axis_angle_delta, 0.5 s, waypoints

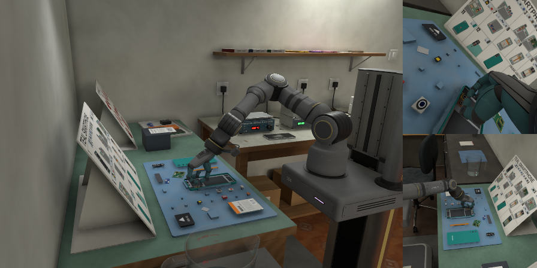R 524 -51 20, 1 0 -100, 100 -4 1, 0, tips 15 30 90, 16 47 92, 5 36 62. Base. Camera 804 749 452, -32 -90 -30, -94 33 1

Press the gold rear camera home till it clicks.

position: 0.6 0.3 -0.9; rotation: -0.02 -0.84 -0.54 2.0; thumb: 0.0 0.5 0.0; index: 0.0 -0.5 0.0; middle: 0.0 0.0 0.0
base: 0.0 0.0 0.0
